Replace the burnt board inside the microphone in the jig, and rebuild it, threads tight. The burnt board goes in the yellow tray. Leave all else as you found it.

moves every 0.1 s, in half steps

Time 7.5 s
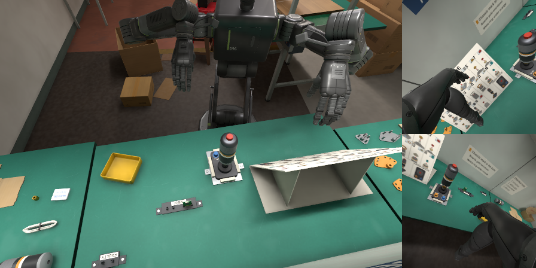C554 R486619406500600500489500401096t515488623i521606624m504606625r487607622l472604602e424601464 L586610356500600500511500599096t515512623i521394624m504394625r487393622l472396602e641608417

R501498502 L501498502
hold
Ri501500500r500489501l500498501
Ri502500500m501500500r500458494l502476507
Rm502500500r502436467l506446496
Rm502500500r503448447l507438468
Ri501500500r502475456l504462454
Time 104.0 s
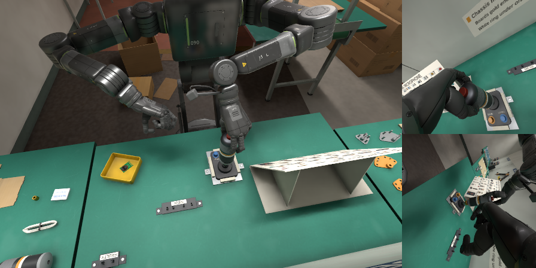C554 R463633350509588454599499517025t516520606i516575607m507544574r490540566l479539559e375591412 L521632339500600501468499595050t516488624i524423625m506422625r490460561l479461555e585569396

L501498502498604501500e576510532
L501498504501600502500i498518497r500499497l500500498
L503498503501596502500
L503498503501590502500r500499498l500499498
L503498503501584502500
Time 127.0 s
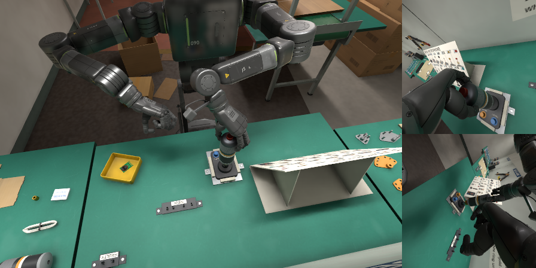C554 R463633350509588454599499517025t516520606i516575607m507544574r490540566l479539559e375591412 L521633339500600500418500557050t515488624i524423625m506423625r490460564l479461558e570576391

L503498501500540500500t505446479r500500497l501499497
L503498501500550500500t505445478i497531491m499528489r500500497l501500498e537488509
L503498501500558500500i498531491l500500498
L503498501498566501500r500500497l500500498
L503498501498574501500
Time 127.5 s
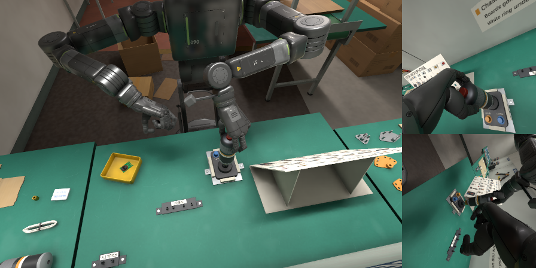C554 R463633350509588454599499517025t516520606i516575607m507544574r490540566l479539559e375590412 L521633339500600500451500587049t516487625i523423625m504424625r490460560l479461554e581574394

L503498501500578500500t504445477r500499497l500499498e562496524
L503498501500580500500
L503498501498582501500
L503498501499580503500r499499499l500499499
L503498501499576503500
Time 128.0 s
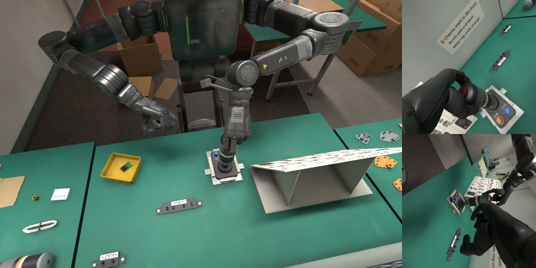C554 R463633350509588454599499517025t516520606i516575607m507544574r490540566l479539559e375590412 L521633339500600500520500598049t516487625i523423625m504424625r490459558l479459552e596576400

L503498501498570501500
L503496501498564501500t503445477r500499499l500499499
L503496501500554500500
L503496501501544502500e508506504
L503496501501534502500
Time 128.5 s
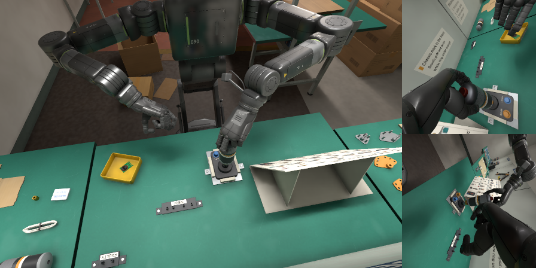C554 R463633350509588454599499517025t516520606i516575607m507544574r490540566l479539559e375590412 L521633339500600500566500575049t516487625i523423625m503424625r490458556l478458551e601579403

L504496501498522501500
L504496501498512501500
hold
Lt501446477r500499499
L502498499
hold
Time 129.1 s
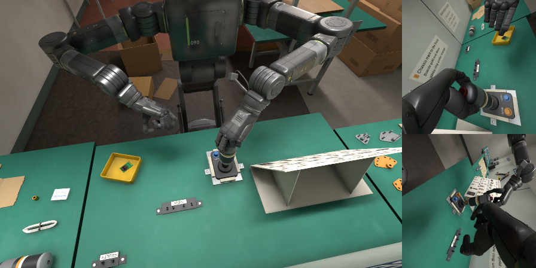C554 R463633350509588454599499517025t516520606i516575607m507544574r490540566l479539559e375591412 L521633339500600500574500567049t516487624i523423625m503424625r490457556l478458551e601580403

L502496499500504500500
L503496501500520500500t500446477m502528489
L503496501501536502500
L503496501501542502500
L503496501501538502500
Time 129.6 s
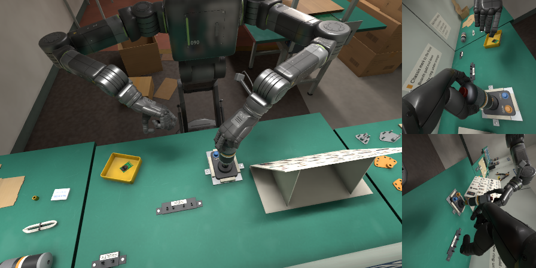C554 R463633350509588454599499517025t516520606i516575607m507544574r490540566l479539559e375591412 L521633339500600500586500551049t516487624i524423625m504424625r490457556l478458551e600583402

L503496501500524500500
Lt499446477
hold
hold
L503496501500518500500
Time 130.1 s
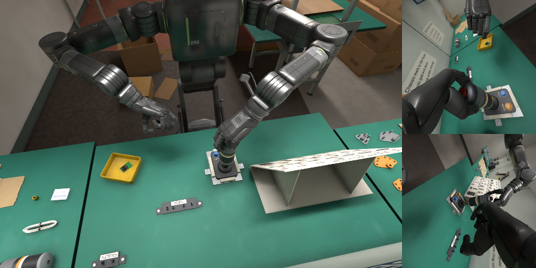C554 R463633350509588454599499517025t516520606i516575607m507544574r490540566l479539559e375591412 L521633340500600500590500543049t516487624i524423625m504424625r490457556l478458551e599585402

L503496501500536500500
L502496499501544502500
L503496501501540502500
L503496501500526500500t498446477
L501496502500512500500
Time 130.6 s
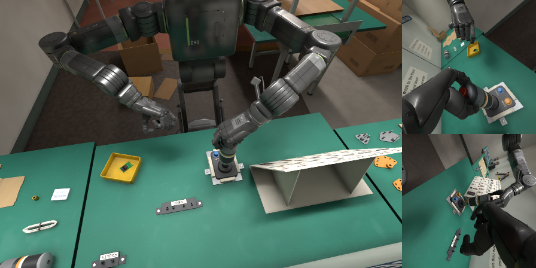C554 R463633350509588454599499517025t516520606i516575607m507544574r490540566l479539559e375591412 L521633339500600500599500516049t516487624i524423625m504424625r490457556l478458551e595589399

hold
hold
L503496501500512500500e490496495
L503496501500524500500
L503496501500528500500
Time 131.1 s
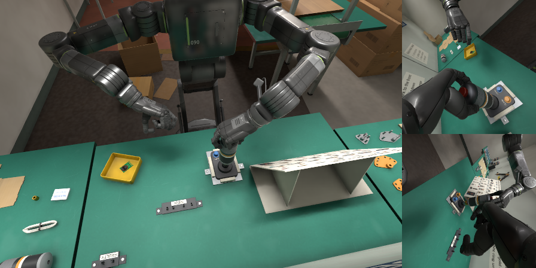C554 R463633350509588454599499517025t516520606i516575607m507544574r490540566l479539559e375591412 L521633339500600499600500506049t516487624i523422625m504424625r490457556l478458551e593588399

L501498502501524502500t497446477m502528489
L501496504501516502500
L503496503502510499500
Lt496446477m500527490
hold
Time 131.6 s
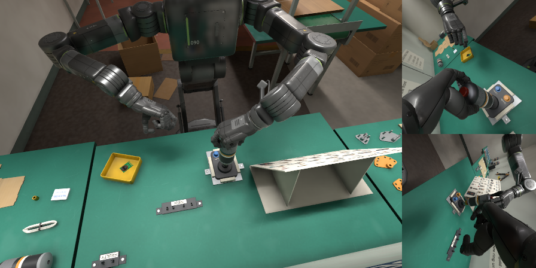C554 R463633350509588454599499517025t516520606i516575607m507544574r490540566l479539559e375591412 L521633339500600500600500499049t516487624i524422625m505424625r490457556l478458551e591589397

hold
L501496504500498500500t496470493i498517497m501514496
L501496504500490500500t501500500i501500500m501500500
L501496504500490500500t501501500i500499500m501499500
L503498503t501501500i500498500m500499500
L503498503500500500500t501501500i499499500m500499500
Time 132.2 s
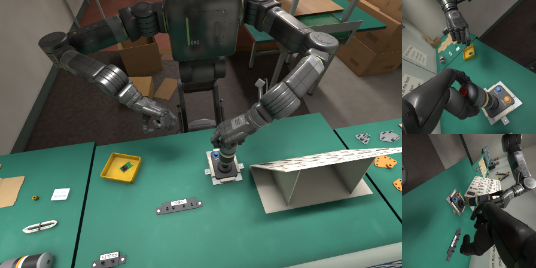C554 R463633350509588454599499517025t516520606i516575607m507544574r490540566l479539559e375591412 L521633339500600500600500505054t515489624i524420626m506421626r490457556l478458551e593589398

L503494503t501502500i500498500m500498500
L503480503t500507500i500493500m501493500r500501504l500502503
L503462503t499509499i499486499m501486499r500501503l500501503
L501440504t499509500i499486500m501485499r500502507l501502506e500464500
L504428507500498500500t500504500i500494500m500493500r500501504l500500504
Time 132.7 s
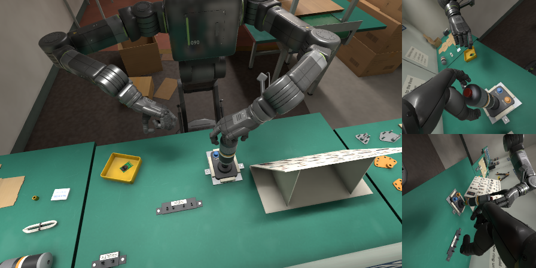C554 R464633350509588454599499517025t516520606i516575607m507544574r490540566l479539559e375591412 L521626339500600500600500505076t515498624i523406625m506408625r490459560l478460554e593585398

L514422518500494500500t500501500i500501500m500500501
L530424534500492500500t500503500i501500500m500499500r500500502l500500502
L549436555500488500500t500508500i500494500m500494500r500500502
L563450570500482500500t500507500r500500502
L569460578500480500500r500500502l501500501e588476570
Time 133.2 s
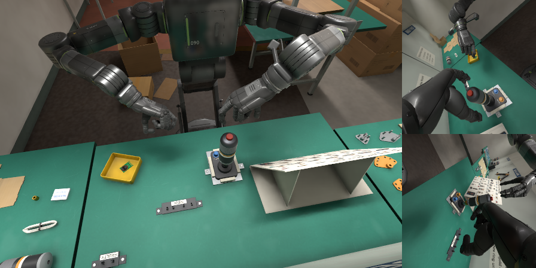C554 R463633350509588454599499517025t516520606i516575607m507544574r490540566l479539559e375591412 L530609350500600500599500515090t515506624i524400625m506401626r490459564l478460558e605577406

L568462579500480500500
L562464575501482502500l500501501
L555470566503484501500l500501501
L544474551502488499500
L530482534502492499500
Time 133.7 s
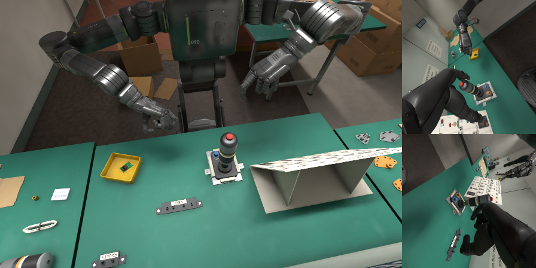C554 R464633350509588454599499517025t516520606i516575607m507544574r490540566l479539559e375590412 L544601367500600499596500530091t515506624i524400625m506400626r490459565l478461560e621574424

L514490518
L504496507
hold
hold
hold
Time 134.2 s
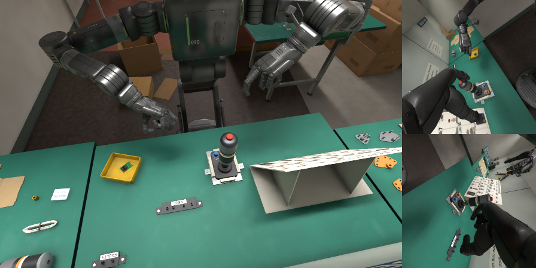C554 R464633350509588454599499517025t516520606i516575607m507544574r490540566l479539559e375590412 L546600369500600500595500531091t515506624i524400625m506400626r490459566l478461560e623574426

hold
hold
hold
hold
hold
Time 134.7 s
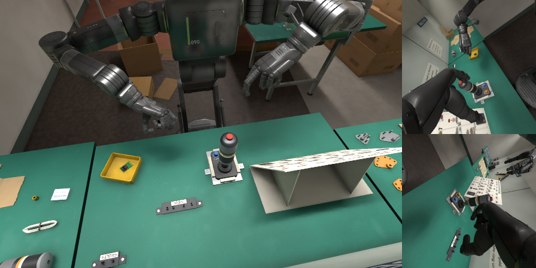C554 R464633350509588454599499517025t516520606i516575607m507544574r490540566l479539559e375590412 L546600369500600500595500531091t515506624i524400625m506400626r490459566l478461560e623574426

hold
